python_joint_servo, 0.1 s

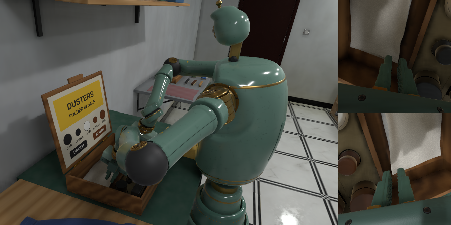R joints 99 -15 -117 88 -130 79 -6, 403 131 66, 31 3 -95, 95 8 31, 11. L joints 73 80 -94 132 69 -74 -1, 390 338 65, 32 1 -95, -94 -9 -32, 11. Torso joints 302. Base. Camera -28 924 688, 31 -85 -43, -92 -39 10
right.servo_j([1.736, -0.267, -2.034, 1.541, -2.273, 1.377, -0.107])
right.gripper.move(0.011)
left.servo_j([1.282, 1.391, -1.648, 2.300, 1.202, -1.293, -0.018])
left.gripper.move(0.011)
torso.move(0.302)
base.move(0.000, 0.000, 0.000)

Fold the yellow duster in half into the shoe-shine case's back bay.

right.servo_j([1.808, -0.241, -1.961, 1.586, -2.179, 1.427, -0.167])
left.servo_j([1.361, 1.430, -1.591, 2.357, 1.417, -1.425, -0.037])
